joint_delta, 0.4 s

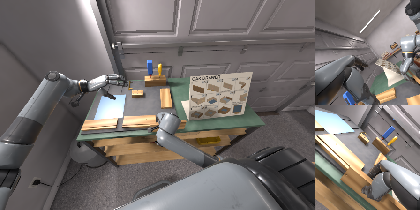R joints -7 29 -38 131 -13 -86 54, 431 -163 67, 0 -4 -100, 98 -19 1, 8, tips 17 32 123, 24 57 125, 6 56 124, -13 56 121. L joints 43 42 -26 88 127 -64 -65, 586 24 269, 0 -71 -70, 1 70 -71, 96, tips 16 10 122, 29 -103 125, 6 -104 125, -18 -104 121. Torso joints 720. Base. Camera 124 -26 632, 62 -22 -75, -33 -94 0

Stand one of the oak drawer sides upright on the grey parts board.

R495501497488494515505492t507544474i498472485m500486493r501493498 L500500500499500500500500t500500500i500500500m500500500r500501500
